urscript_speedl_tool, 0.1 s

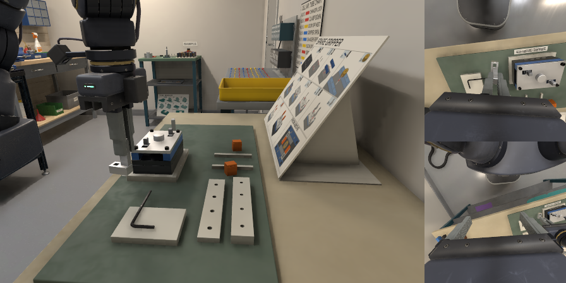R -372 -54 212, 0 100 0, 31 0 95, 110. L -147 165 416, 0 100 0, 29 0 96, 9. Base. Camera 266, 0 36 93, 100 1 0

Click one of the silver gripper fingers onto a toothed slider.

speedl(in_tool([0.000, 0.000, 0.000, 0.00, 0.00, 0.00]), a=5) # right
rq_move(0) # right
speedl(in_tool([-0.052, 0.180, -0.128, 0.01, -0.01, -0.48]), a=5) # left
rq_move(255) # left
set_base([0.000, 0.000, 0.00])
